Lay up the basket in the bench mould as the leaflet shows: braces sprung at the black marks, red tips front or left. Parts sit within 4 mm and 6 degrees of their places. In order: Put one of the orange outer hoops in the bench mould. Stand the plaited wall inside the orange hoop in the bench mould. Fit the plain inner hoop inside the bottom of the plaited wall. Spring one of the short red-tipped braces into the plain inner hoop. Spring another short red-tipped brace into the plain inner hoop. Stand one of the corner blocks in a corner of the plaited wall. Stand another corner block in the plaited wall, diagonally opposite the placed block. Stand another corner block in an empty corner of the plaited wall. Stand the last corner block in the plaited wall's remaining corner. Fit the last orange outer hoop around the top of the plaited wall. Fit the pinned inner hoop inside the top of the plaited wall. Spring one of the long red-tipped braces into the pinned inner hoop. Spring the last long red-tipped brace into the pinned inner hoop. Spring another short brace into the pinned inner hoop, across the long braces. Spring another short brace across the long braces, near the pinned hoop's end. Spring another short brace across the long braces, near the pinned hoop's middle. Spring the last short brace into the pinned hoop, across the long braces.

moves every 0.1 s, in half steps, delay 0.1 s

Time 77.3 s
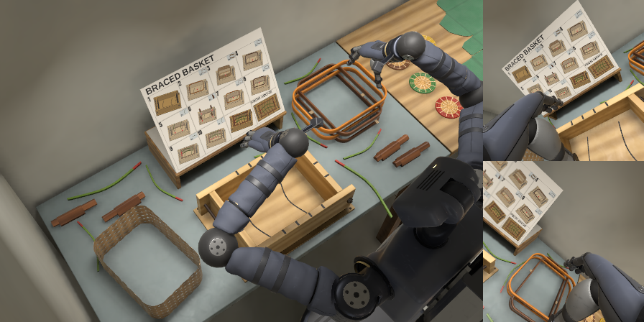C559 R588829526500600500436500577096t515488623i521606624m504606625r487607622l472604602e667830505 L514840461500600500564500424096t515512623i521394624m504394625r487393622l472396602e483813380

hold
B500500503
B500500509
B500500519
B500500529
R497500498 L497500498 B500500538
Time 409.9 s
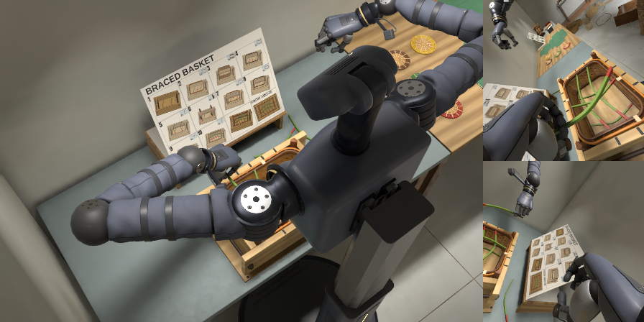C559 R558816535470595494407469481009t517530606i518564608m506543574r490540566l478539559e658765500 L488844447498600506420501440000t517463606i519447608m506455563r490458556l479462554e421765377

L548494536501540498500
L532514524501526498500
L515516509501512498500
hold
hold
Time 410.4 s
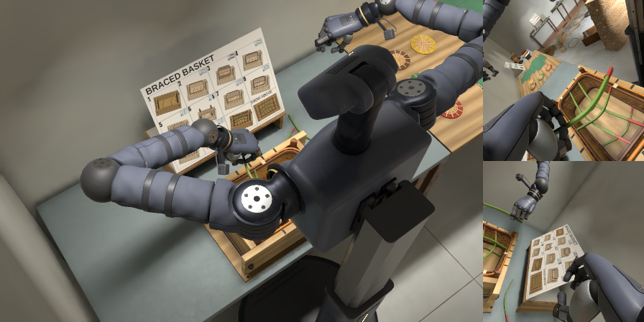C559 R558817535470595494407469481009t517530606i518564608m506543574r490540566l478539559e658765500 L499843456500600506405502468000t517463606i519447608m506455563r490458556l479462554e423764397

hold
hold
hold
R500504500 L500502500
R498514499e500514500 L500514500e501508503
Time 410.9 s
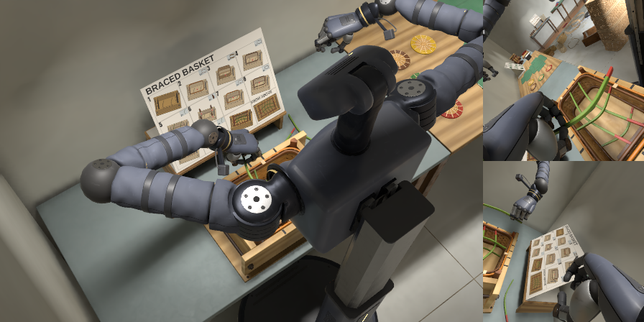C559 R558816535470595494407469481009t517530606i518564608m506543574r490540566l478539559e658765500 L499843456501600507405503468000t517463606i519447608m506455563r490458556l479462554e423765397

R498528499e500530500 L500528500e501524503
R500540500e500540500 L500540500e501540503
R502550501e500542500 L500550500e501546503
R500552500e500542500 L498552499e501546503
R500544500e500542500 L498544499e500544500
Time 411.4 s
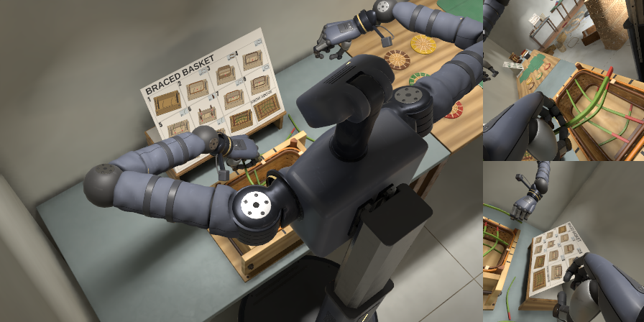C559 R558825535470595494407469481009t517530606i518564608m506543574r490540566l478539559e657773500 L499852456501600507405503468000t517463606i519447608m506455563r490458556l479462554e423772397

R500542500e500542500 L500542500e500544500
R500540500e500542500 L500540500e500542500
R500542500e500542500 L500540500e500542500
R500540500e500542500 L500540500e500540500
R500540500e500542500 L500542500e500542500
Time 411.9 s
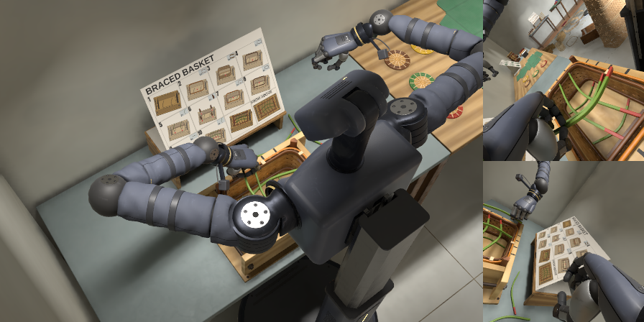C559 R558837535470595494407469481009t517530606i518564608m506543574r490540566l478539559e657784500 L499864456501600507405503468000t517463606i519447608m506455563r490458556l479462554e423784397

R500538500e500542500 L500540500e500542500
R501534498e501540498 L500534500e500538500
R501522498e501532498 L500520500e499526497
hold
hold
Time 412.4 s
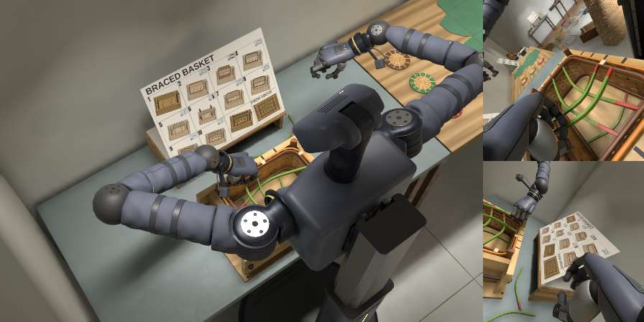C559 R558846535470595494407469481009t517530606i518564608m506543574r490540566l478539559e658795500 L499873456501600507405503467000t517463606i519447608m506455563r490458556l479462554e423794397

hold
hold
hold
L499504497503498495500
R500500500 L498506496507496493500
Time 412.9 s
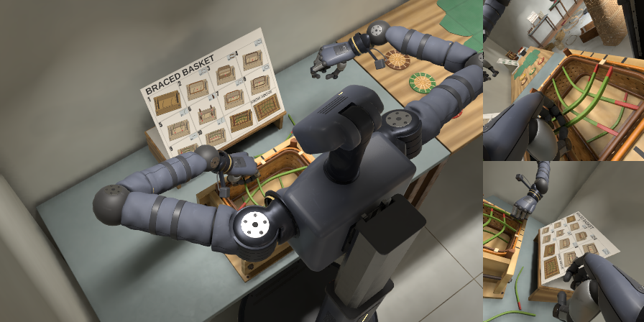C559 R558846535470595494407469481009t517530606i518564608m506543574r490540566l478539559e658795500 L499873456501600507405503467000t517463606i519447608m506455563r490458556l479462554e423794397

L499516495506498494500
L501526494
L507522493
L508512491498500499500
L508506486497502498500
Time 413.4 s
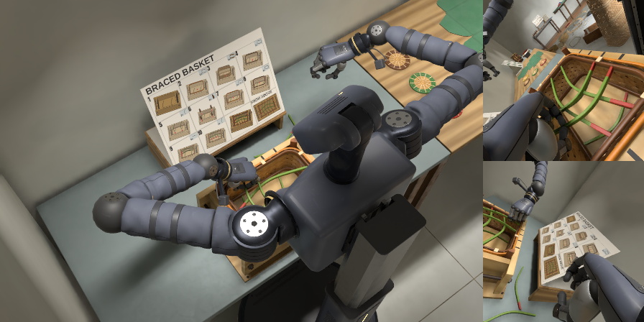C559 R558846535470595494407469481009t517530606i518564608m506543574r490540566l478539559e658795500 L499878455504599510406508466000t517463606i519447608m506455563r490458556l479462554e422798394

L507504485498504499500
L506502487498504499500
L506502490498504499500
L507504493497504498500
L507506493495502497500
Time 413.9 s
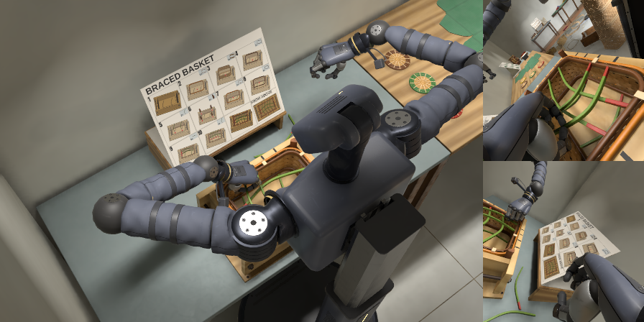C559 R558846535470595494407469481009t517530606i518564608m506543574r490540566l478539559e658795500 L500879453506599509405508469000t517464606i519447608m506455563r490458556l479462554e422799394

L505508491493500496500
L505508491493500496500
L504508493495500497500
L503506495495500497500
L502504497
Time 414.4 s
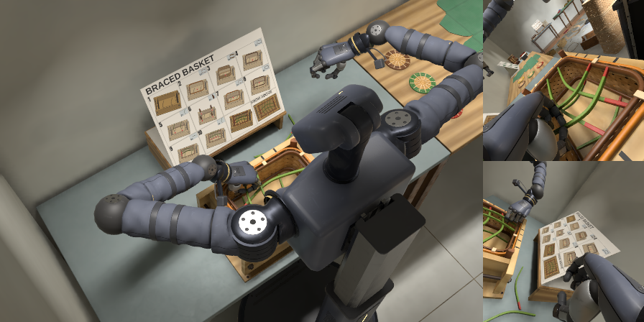C559 R558846535470595494407469481009t517530606i518564608m506543574r490540566l478539559e658795500 L500881453509600504406510469000t517463606i519447608m506455563r490458556l479462554e423801394

L498502499
L497500501
L498500503502498501500
hold
hold
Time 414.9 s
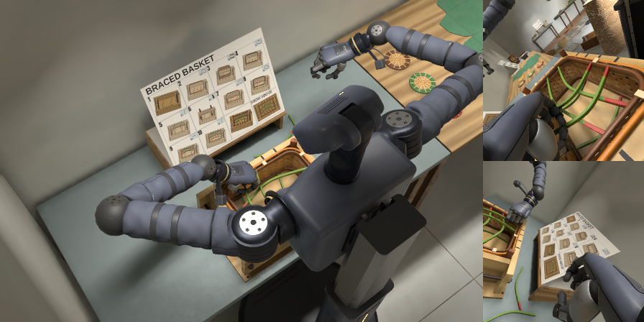C559 R558846534470595494407469481009t517530606i518564608m506543574r490540566l478539559e658795500 L500881453509600503406510468000t517463606i519447608m506455563r490458556l479462554e423802394

hold
hold
R501504491500486496500 Lt503486492i503513491
R500512481504472490500 Lt501495497i501505497
R500544474506462487500 Lt500501500i500499500
R500578469507458485500 Lt500502500i500498500
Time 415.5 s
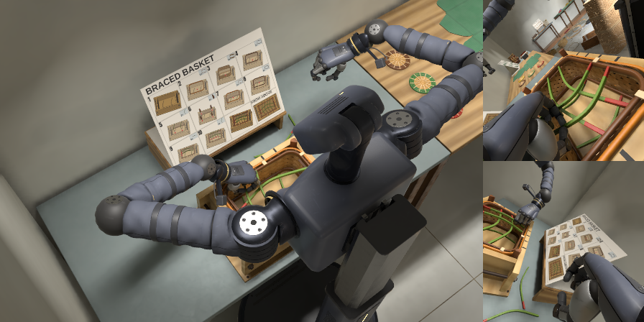C559 R558847532473596492408472472009t517530606i518564608m506543574r490540566l478539559e656796502 L500881453509600503406510468000t517464606i519447608m506455563r490458556l479462554e423802394

R502596466507454485500 Lt500504501i500496500
R503598464508454486500 Lt500505500i499496500
R501598463508454486500e459528533 L500498500t500508501i498491500m500501505r500501502l500499503
R500596465510454487500e453526535 L498496499t501503500i499492500m500502507r500502506
R501592468512456488500 L498484499m500502507r500500505l500500502
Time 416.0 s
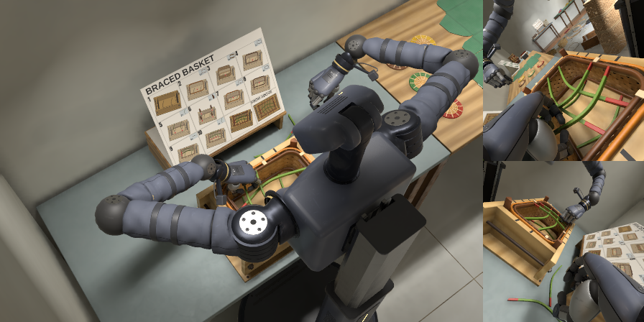C559 R560872523490599491425486435009t517530606i518564608m506543574r490540566l478539559e646804511 L500881454509600503406510468006t517469607i518441609m506455564r490458557l479462555e423802395

R503588469513458489500 L500470500i500499499m500500506r500501503l500500502e500480500
R502576478511464493500 L501452498m500500504r500500502e497468493
R500556488508474495500 L499440497m500500503l500499502
R501530494504486498500 L488440497499492497500r500500502
R501508498503496499500 L468446495500484496500r499500502
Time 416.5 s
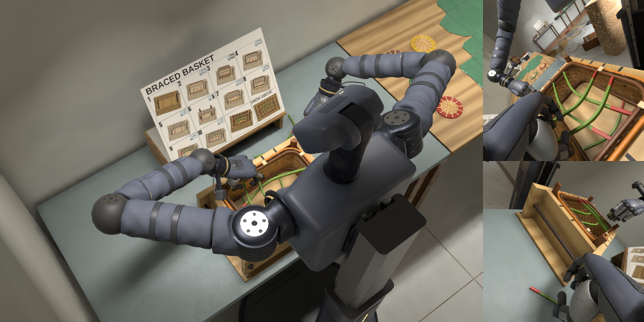C559 R560893517499600499452499412009t517530606i518564608m506543574r490540566l478539559e635811517 L500871453509600504406510468009t518470607i518437608m506457573r491459563l479462558e422796392

L442456488501478494500
L419464483502474492500r500500502
L407470483504472493500
Re500502500 L404474484504474493500e513498398
L405476482504474493500e519498408
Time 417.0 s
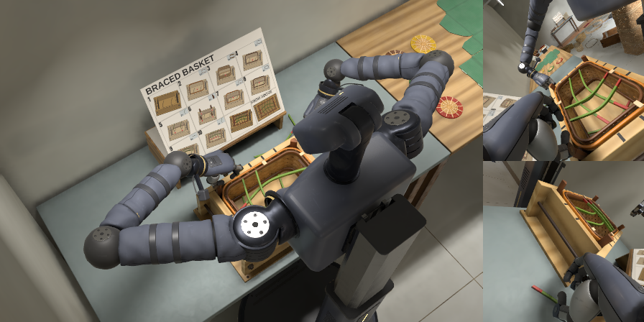C559 R560894517500600500453500412009t517530606i518564608m506543574r490540566l478539559e634812517 L483859450514599508415516449008t518470607i518437608m506457574r490459565l479461559e422794368

L406476485503472495500
L405478482503472495500
L403478483506472494500
L404478484506472494500
L407478483505474496500
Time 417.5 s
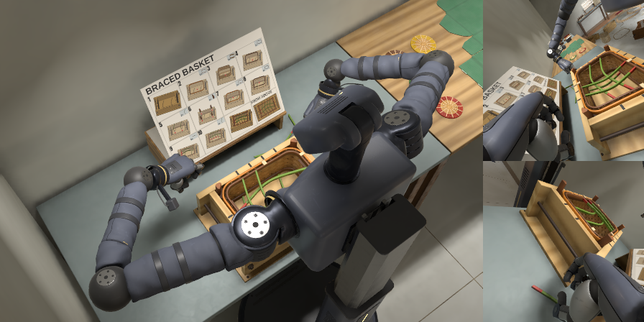C559 R560894517500600500453500412009t517530606i518564608m506543574r490540566l478539559e634812517 L458853446516597517432524431008t518470607i518437608m506457574r490459566l479461559e428795346

L409478484505474496500
L413478485505474496500
L428482487504478498500
L445488490504484498500
L471494494
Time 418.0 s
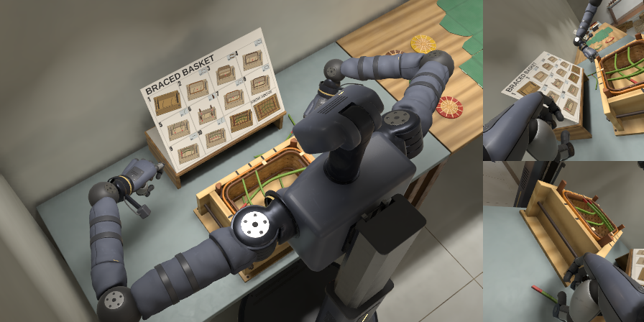C559 R560894517500600500453500412009t517530606i518564608m506543574r490540566l478539559e634812517 L434847441515595525451530418008t518470607i518437608m506457574r490459566l479461559e433795336

hold
hold
hold
R500528500
R502558501
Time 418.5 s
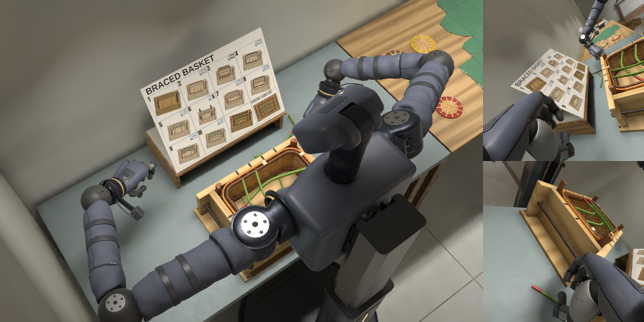C559 R560894517500600500453500412009t517530606i518564608m506543574r490540566l478539559e634812517 L431846441515595527454531417008t518470607i518437608m506457574r490459566l479461559e434795336

R502570501
R502566501501500498500
R500554500
R500538500
R500520500
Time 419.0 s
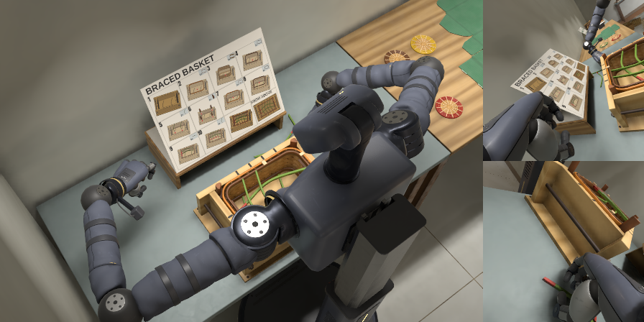C559 R561910517501600500453500412009t517530606i518564608m506543574r490540566l478539559e629819517 L431846441515595527454531417008t518470607i518437608m506457574r490459566l479461559e434795336

hold
hold
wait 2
Rt500505500i500495500
hold
Ri501495500
